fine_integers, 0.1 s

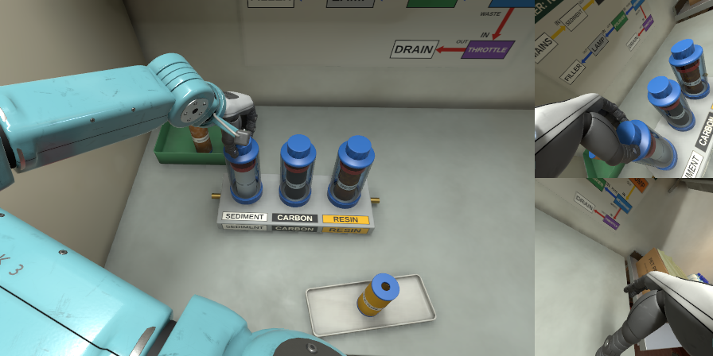R 461 -105 258, 0 0 -100, 100 0 0, 96, tips 15 -12 123, 21 106 124, 4 106 125. L 379 524 218, -1 0 -100, -99 -17 1, 37, tips 15 -21 124, 21 -73 125, 4 -73 125. Base. Camera 70 256 671, 48 32 -82, 53 -85 -2
46053,-10539,25752,-22206,-22209,20,9600,1501,-1200,12308,2122,10562,12425,404,10632,12533,37946,52369,21826,23928,-20232,-30,3667,1534,-2123,12410,2138,-7321,12524,351,-7257,12501,0,0,0

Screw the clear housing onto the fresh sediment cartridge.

46033,-10545,25796,-22206,-22218,13,9600,1500,-1198,12309,2123,10560,12426,403,10630,12534,37879,52449,21826,20881,-23368,-48,2167,1537,-2963,12320,2051,-6723,12425,454,-6963,12409,5,-12,2
